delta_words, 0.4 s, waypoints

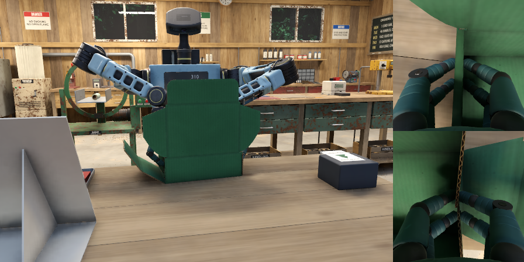R -113 297 945, 5 97 -22, -97 0 -25, 0, tips 18 -9 130, 19 6 123, -19 9 124, -19 -7 125. L 130 297 967, 20 75 -63, -96 2 -28, 6, tips 18 13 129, 19 -9 130, -19 -10 130, -19 13 129. Base. Camera 334, 0 20 98, 100 1 0

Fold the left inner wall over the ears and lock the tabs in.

R down 2 near 1 tipaway 0t500504499i500496498m500497499r500502499 L right 3 down 18 near 2 tipnear 3 ccw 1 tipright 2 close 6t500499500i500504499m500504499r500500499 B500500500
